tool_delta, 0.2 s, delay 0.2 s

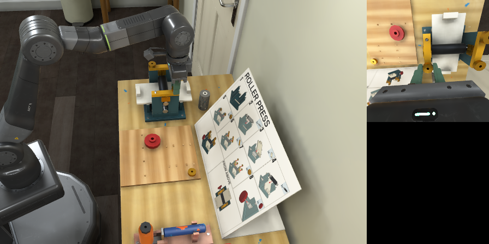R 14 786 791, -1 100 0, -19 0 98, 25. Base. Camera 937, 4 77 63, 100 -5 0

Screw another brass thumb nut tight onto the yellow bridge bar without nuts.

R500500500500500527475 B500500500
